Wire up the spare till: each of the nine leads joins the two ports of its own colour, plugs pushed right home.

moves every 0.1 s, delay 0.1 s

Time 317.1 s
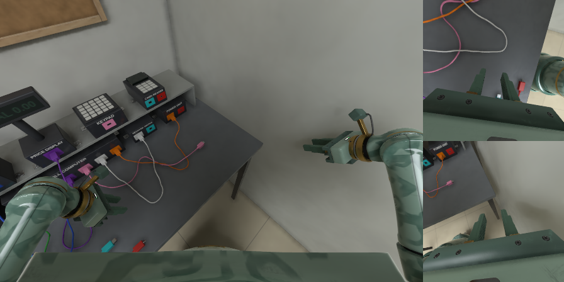C553 R585609327464573558585500553034e606601230 L430634282524595522569500427034e402595201 E500553

L482512455508506492500e530473444
L484515462506505493500e527480461
L488517471505504495500
L493516483503503497500
L497512492
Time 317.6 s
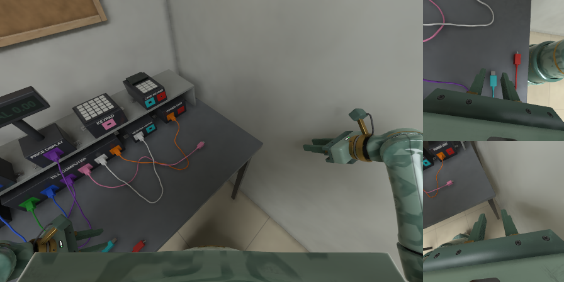C553 R585609327464573558585500553034e606601230 L421641260539587530561500420034e416584175 E500553

L499507497
L500502499500500500500
hold
L500500500
L500501500500500500503
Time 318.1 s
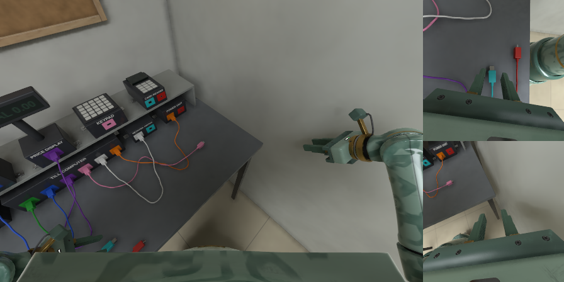C553 R585609327464573558585500553034e606601230 L420644258541586530560500420034e418584174 E500553

L501503500
L501506500
L501512501
L501516501
L501517500500499500500
